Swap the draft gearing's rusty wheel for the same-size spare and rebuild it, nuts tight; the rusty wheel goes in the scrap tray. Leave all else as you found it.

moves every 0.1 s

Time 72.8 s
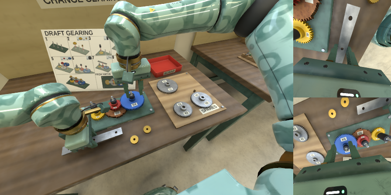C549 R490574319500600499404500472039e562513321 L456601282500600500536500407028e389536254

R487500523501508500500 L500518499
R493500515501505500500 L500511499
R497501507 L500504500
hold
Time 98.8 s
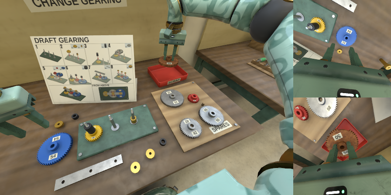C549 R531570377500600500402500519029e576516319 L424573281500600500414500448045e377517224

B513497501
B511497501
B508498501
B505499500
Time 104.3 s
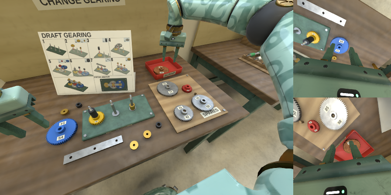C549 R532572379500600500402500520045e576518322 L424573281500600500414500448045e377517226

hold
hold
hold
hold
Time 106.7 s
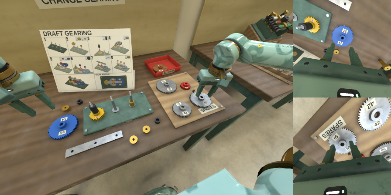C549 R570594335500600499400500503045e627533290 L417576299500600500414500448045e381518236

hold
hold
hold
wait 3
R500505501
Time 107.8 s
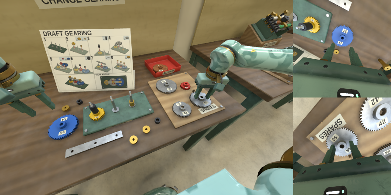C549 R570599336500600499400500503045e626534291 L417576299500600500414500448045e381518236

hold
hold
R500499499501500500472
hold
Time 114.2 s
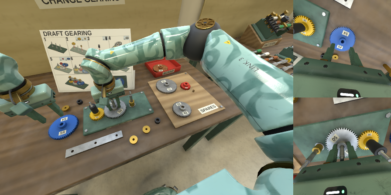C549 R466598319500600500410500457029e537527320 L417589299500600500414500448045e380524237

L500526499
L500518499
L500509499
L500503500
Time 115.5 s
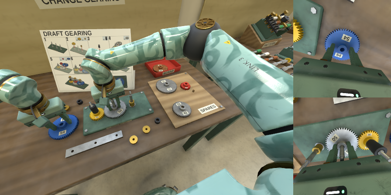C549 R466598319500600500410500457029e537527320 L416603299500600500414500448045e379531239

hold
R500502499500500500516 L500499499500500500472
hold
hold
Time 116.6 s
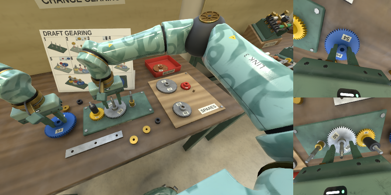C549 R466590319500600500410500457045e538523319 L416596299500600500414500449029e380528237

R507453502500501500500 L506445501500502500500
R515458506500503500500 L511447504500502500500
R529473512500505500500 L525458509500503500500
R542490518500507499500 L538471514500503500500
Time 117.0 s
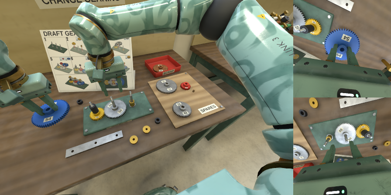C549 R473574322500600500408500461045e545513319 L421577301500600500413500451029e383518240

R549500521500509499500 L547485517500503500500
R549501521500509500500 L549492519501503500500
R549500520500509500500 L550497517501503500500
R549499521500509500500 L550497518500503500500
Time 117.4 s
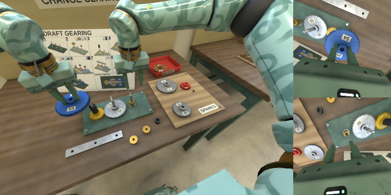C549 R493574331500600500404500473045e564513321 L441574309500600500411500455029e393515253

R549500521500508499500 L550497518500503500500
R549500520500508499500 L550497518501503500500
R548500520500509499500 L550497518501503500500
R549500520500509500500 L550497518500503499500
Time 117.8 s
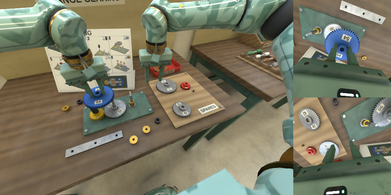C549 R513574341500600500401500485045e582514318 L461574316499600500409499459029e409515266

R549500521500509500500 L549497518500503499500
R549500521500509499500 L546497517501503500500
R548499520501508499500 L538497514501502500500
R548499519501508499500 L530497511501502500500
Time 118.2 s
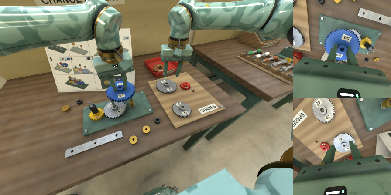C549 R533575350500600500400500497045e596516314 L480574324500600499407500463029e426515275

R547499520500509499500 L521497507
R544499520500508500500 L514497504
R538500516500507500500 L506497502
R531500512501506499500
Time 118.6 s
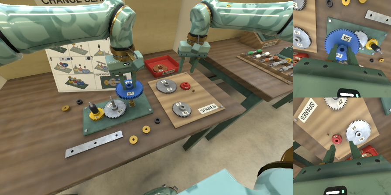C549 R551575358499600499400499509045e605518309 L487574326500600500407500464029e433516277

R521499508501504499500
R513498505500502499500
R507499502
hold
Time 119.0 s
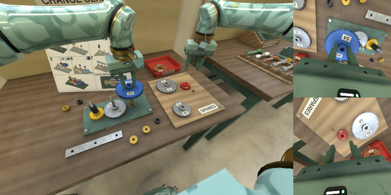C549 R558575361500600500401500513045e607519308 L487574326500600500407500464029e433516277

hold
hold
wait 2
R499498498
hold
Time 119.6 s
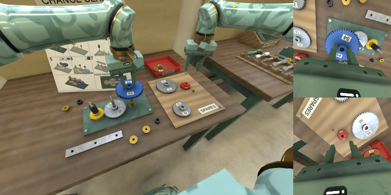C549 R558575361500600500401501513045e607519308 L487574326500600500407500464029e433516277

hold
hold
R501507499 L500500498
R501517499 L500504498
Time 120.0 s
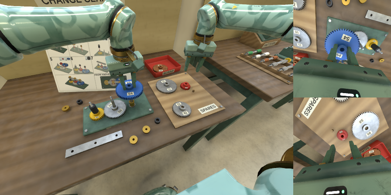C549 R558577361500600500401501513045e607519308 L487574326500600500407500464029e433516277

R501527499 L500509499
R500532499 L500511500
R500532499 L500512499
R500527499 L500512498
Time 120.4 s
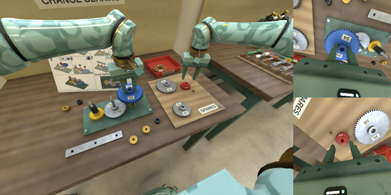C549 R558590361501600499401501513045e607524309 L486580326500600500407500464029e432519278

R500519498 L500514498
R500511498 L500517499
R500504499 L501520499
L500517499
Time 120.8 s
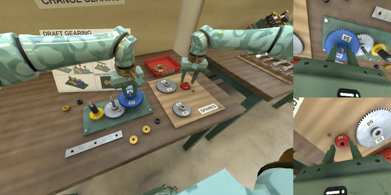C549 R558594361500600500401500513045e607527310 L486589326500600500407500464029e432524279

L500512498
L500507498
L501502499
L501499499
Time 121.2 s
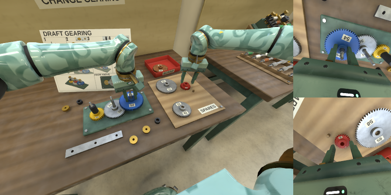C549 R558594361500600500401500513045e607527310 L486592326500600500407500464029e431527279

hold
hold
R500505499
R500511499
R500512499
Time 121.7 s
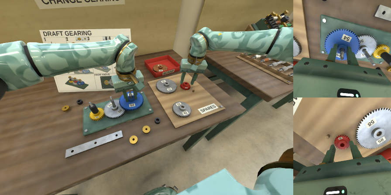C549 R557597361500600500401500513045e607528310 L486592326500600500407500464029e432527279

R499509500
hold
R500501499
hold
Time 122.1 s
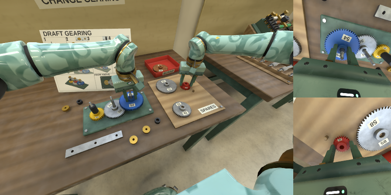C549 R557600361500600500401500513045e607529310 L486592326500600500407500464029e432527279

R500499499500500500472 L500500499500500500516
hold
hold
L500500499
hold
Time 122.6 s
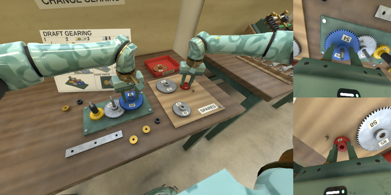C549 R557600361501600500401501513029e606529311 L486593326500600500407500464045e431527279

hold
hold
R500488499 L500489500
R500476500501499501500 L500477500
R500460500501497501500 L499462499
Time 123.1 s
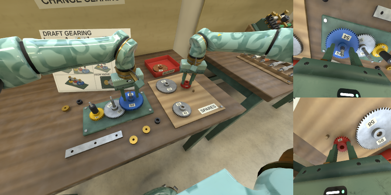C549 R557595361500600500401500512029e607528310 L486589326500600500407500464045e432524279

R498450498500496500500 L495455499500500500494
R488448494500495500500 L478466501500498500500
R475454489500494500500 L459483503500496500500
R461470483500493499500 L447495504500495499500
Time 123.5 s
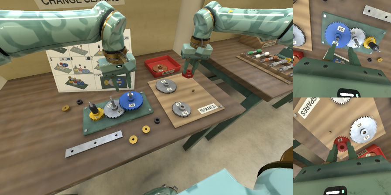C549 R552576359499600500400499505029e605520309 L478575327500600500408500461039e426516275

R452485479500493499500 L444499505500495500500
R449495476499493500500 L444501505499494500500
R448498476499493501500e472491512 L445500505499494500500
R447499476500492501500 L444500505500494501500
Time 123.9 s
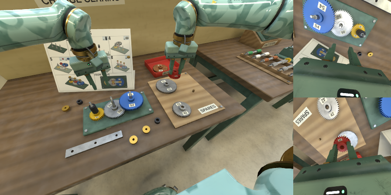C549 R532572350501600500400501495029e595515314 L454575329501600500411501454039e412516269

R447499476500492501500 L445500504500495501500
R448499475500493501500 L446501504500495500500e478506488
R447499476500493501500 L448501505500495500500
R447499476500492500500 L455501504500495501500
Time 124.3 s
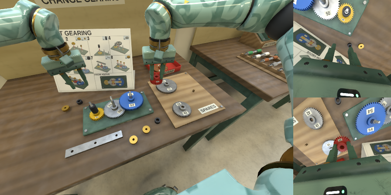C549 R510572339500600500401500484029e580513319 L432576331501600500415501447039e404518264

R448499476500492500500 L464499503500496501500
R448499475500493501500 L476499501
R448499476500493501500 L485499501500498500500
R448499477500493501500 L492499500
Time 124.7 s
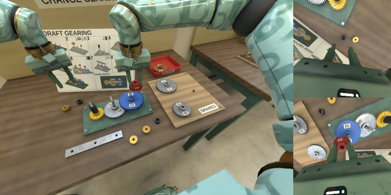C549 R489572329501600500404501473029e560512320 L420576333501600499417500444039e401518262

R450499478500493501500
R456499480500494501500 L500499499501500501500
R464499483500495501500
R475499488500497501500
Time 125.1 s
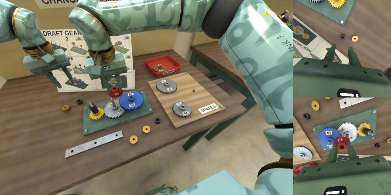C549 R471572321501600500406500465029e543513318 L420576333500600500418500443039e401518262

R484499493500498500500
R493499497
R498498499
hold
hold
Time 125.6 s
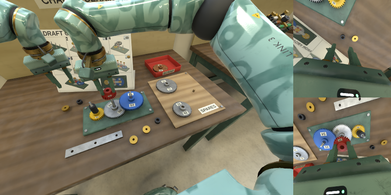C549 R466572319501600500407500463029e538513317 L420576333500600500418500443039e401518262

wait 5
R501499500
hold
hold
hold
R501501499
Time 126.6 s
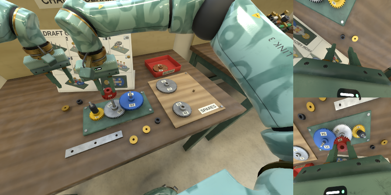C549 R466572319501600500407500463029e538513317 L420576333500600500418500443039e401518262

R502504500501502501500
R502508500
R501509500500501500500
R501511499
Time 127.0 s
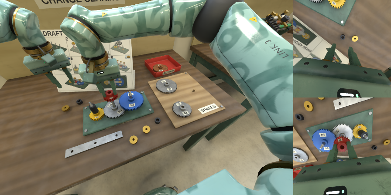C549 R467576319500600500406500465029e539515318 L420576333500600500418500443039e401518262

R500512499
R500513499
R501513499
R501514499
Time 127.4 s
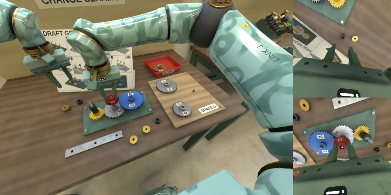C549 R467582319500600500406500465029e539518319 L420576333500600500418500443039e401518262

R501514500
R501511500
R501508499
hold
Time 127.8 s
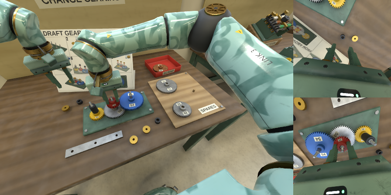C549 R467587319500600500406500465029e539521319 L420576333500600500418500443039e401518262

hold
R501499500
hold
R501499500500501500500 L501501499
R501500499500503500500 L501510499
R501501499500504500500 L501521499
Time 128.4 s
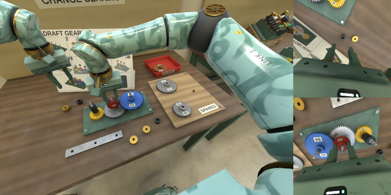C549 R467587319500600500406500467029e539521320 L420577333500600500418500443039e401519262

R501506500 L500533500
R501510500 L500540500
R501510499 L500540499
R501507499 L501534499
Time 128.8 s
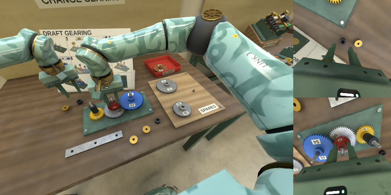C549 R467591319500600500405500469029e538523320 L420593333500600500418500443039e399527263

R501503499 L501524499500500500500
L501515499
L500507500
hold
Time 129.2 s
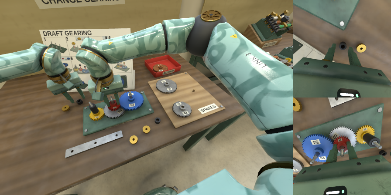C549 R467591319500600500405500469029e538524320 L420600333500600500418500443039e399532264

hold
hold
L500506499
L500512498
L499513498
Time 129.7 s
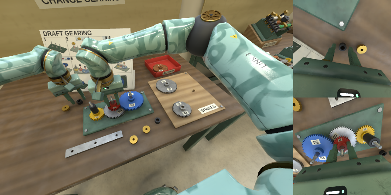C549 R467591319500600500405500469029e538524320 L420603332500600500418500443039e399533264

L499510499
L500506499
hold
hold
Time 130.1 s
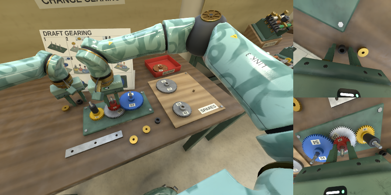C549 R467591319500600500405500469029e538524320 L420606332500600500418500443039e399535264

R501503499500500500516 L500499500500500500479
hold
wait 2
L500499499500500500494
hold
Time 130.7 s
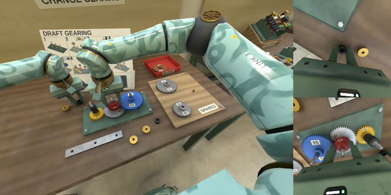C549 R467591319500600500405500469045e538524320 L419606332500600500418500443023e399535264

hold
hold
R500492500 L501490500500501500500
R500481500 L501480500
R500466499 L501466500500502500500
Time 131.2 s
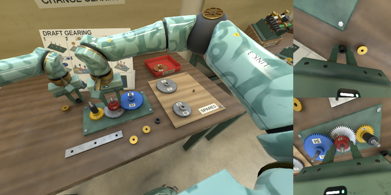C549 R467588319500600500405500469045e539522319 L420602332500600500417500444023e399532263

R503458498500501500494 L501457499500502500500
R517464495500502500500 L503452498500503500500
R533478491500502500500 L508452497500503500500
R545490487500503500500 L522460494500504500500
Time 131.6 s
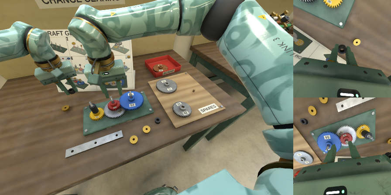C549 R473575318500600500404500471039e546513319 L421584332500600500415500447023e400522262

R550497485500503500500 L536471490500505500500
R552500484499503499500 L545485487500506500500
R551501485499503499500 L548494487500505500500
R550501485500504499500 L549499487500505500500
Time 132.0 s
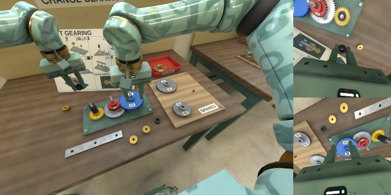C549 R494574312499600500403500475039e566512320 L438576327500600500411500454023e403516263

R548501486500503499500 L550499487500505500500
R541501487499503499500 L548499487500505499500
R533501490 L545499487500505499500
R522501493 L538500489500504499500
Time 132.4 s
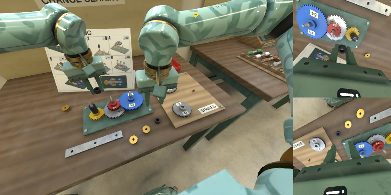C549 R511574307500600500402500479039e583513318 L458576322500600500408500461023e409515267

R514500495500501500500 L530499491500503500500
R507500497 L521499493499503500500
L513499496
L506500498
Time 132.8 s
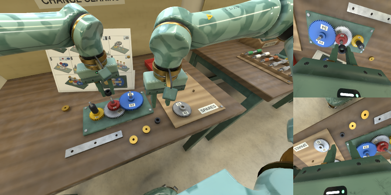C549 R515575306499600500402500480039e587514317 L467576319500600499407500464023e414515270

L502500499
hold
R500499499
hold
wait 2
